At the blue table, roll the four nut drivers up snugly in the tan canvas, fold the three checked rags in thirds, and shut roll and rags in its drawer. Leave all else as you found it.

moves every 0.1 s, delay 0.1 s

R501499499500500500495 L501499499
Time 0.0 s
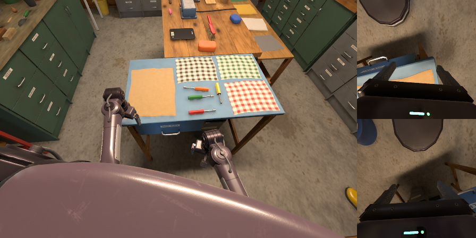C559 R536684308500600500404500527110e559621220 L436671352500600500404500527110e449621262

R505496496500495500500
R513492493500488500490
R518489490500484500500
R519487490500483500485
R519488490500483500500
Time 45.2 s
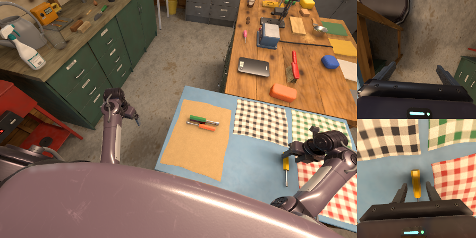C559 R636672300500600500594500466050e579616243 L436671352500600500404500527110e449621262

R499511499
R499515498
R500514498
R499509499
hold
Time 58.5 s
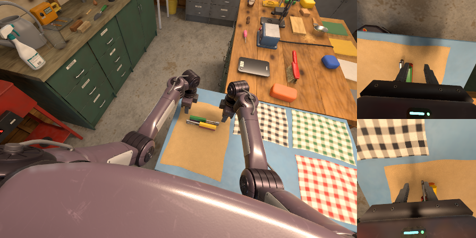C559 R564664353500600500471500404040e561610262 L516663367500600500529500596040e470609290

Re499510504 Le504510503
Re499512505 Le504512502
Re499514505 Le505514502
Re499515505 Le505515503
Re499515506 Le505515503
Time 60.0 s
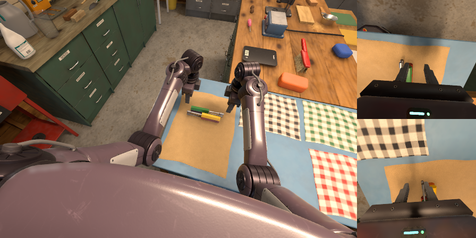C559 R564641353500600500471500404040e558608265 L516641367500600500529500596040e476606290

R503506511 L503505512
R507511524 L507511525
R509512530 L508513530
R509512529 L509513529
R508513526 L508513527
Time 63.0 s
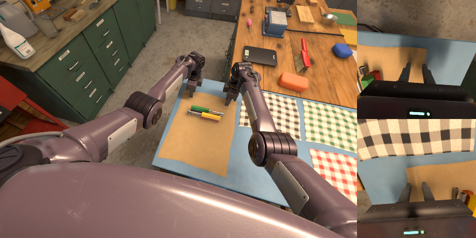C559 R570657374500600501471501404030e564591283 L523657388500600500529500596030e477586311

R499503494500500500494 L497502494499500500495
R499503493 L498502494
R499503494499500500495 L498502494500500501494
R499503494 L498502494
R499503494499500500496 L498502494499500500496
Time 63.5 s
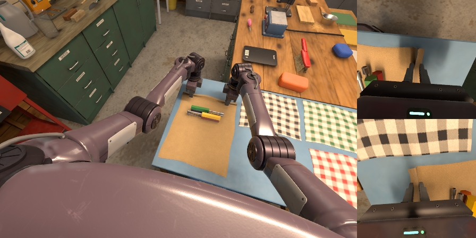C559 R570657372500600501471501404014e564593281 L522657386500600501529499596014e476589309

R499503493 L498502494
R499503493499500500497 L498503494499500500497
R499503494 L498503494
R499503494499500500495 L497503494500500501495
R499503494 L497503494
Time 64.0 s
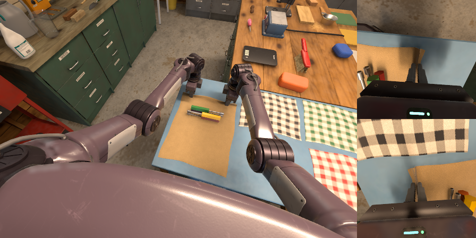C559 R569657371500600501471501404006e564595280 L522657385500600501529499596005e476591308

L498503495499500500500
R500504496 L498502496
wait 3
L499503497
hold
hold
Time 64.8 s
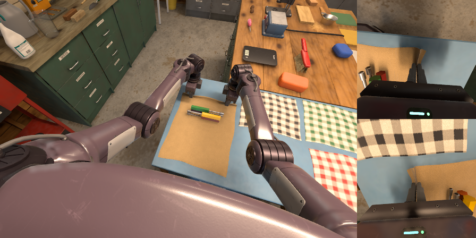C559 R569657370500600501471501404003e564596279 L521657384500600501529499596002e475592307

R499499493501500500500 L498497495501500500500
R498493491503500500500 L496491493503500500500
R498487492505500499500 L496486492506500499500
R498485492507500498500 L497485492507501498500
R498486492507500497500 L497486493507501498500
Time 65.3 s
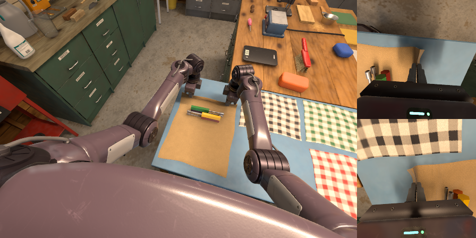C559 R568653367501600507471507404003e563601274 L520653382502600507529493596002e473598302

R499487492507500497500 L497487493507500498500
R499488492507500498500 L497488493507500498500
R498489491508500498500 L497489492508500498500
R498489490508500498500 L497489490508500498500
R498490489508500497500 L496490489508500498500
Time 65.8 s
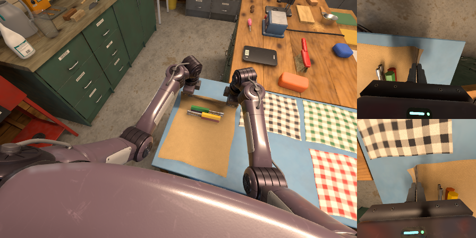C559 R567646363506598521472522407003e563609263 L519646378506598521529478593002e468607293

R497490490508500497500 L496490490508500498500
R497491490508500498500 L496491490508500498500
R497492489508500498500 L496492489508500497500
R498493488508500497500 L496493489508500497500
R497494488509500497500 L496494488509500498500
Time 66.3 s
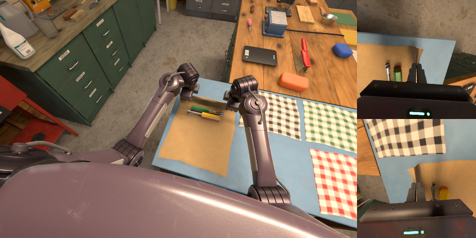C559 R566642359510593535473536411003e566615252 L518641373510593535527464589002e460613285

R497495487510501497500 L496495488510499498500
R497496487509501497500 L496496488509499497500
R497497487509500497500 L495497487509500497500
R497498487510500497500 L496498488510500497500
R497499488510500497500 L496499488510500497500
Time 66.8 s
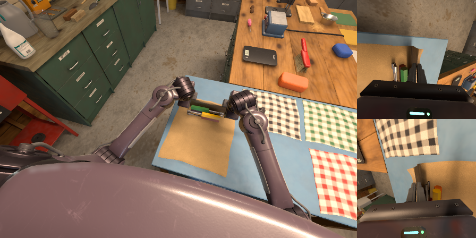C559 R564639352516584552476554420003e576617240 L516639366515584552524446581002e444616281

R496500488510500497500 L496500488510500497500
R496501488510500497500 L496502488511500497500
R496503489510500498500 L497503489511501497500
R496505489510499498500e535478501 L497505489510501497500
R497507489510499497500e531477507 L497507489509500497500
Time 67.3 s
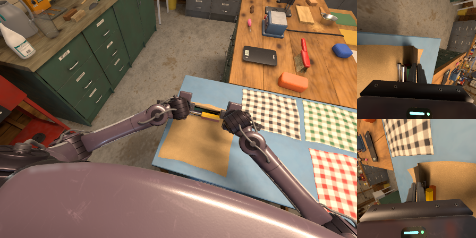C559 R562640346520572567479570432003e598609233 L514640360520571567521430568002e420606289

R497508490510500497500 L497509490509500497500
R498509490509500498500 L497509491509500497500
R498509491508500498500 L497509491508500498500
R499505494505501498500 L497505494505500499500
L498501497
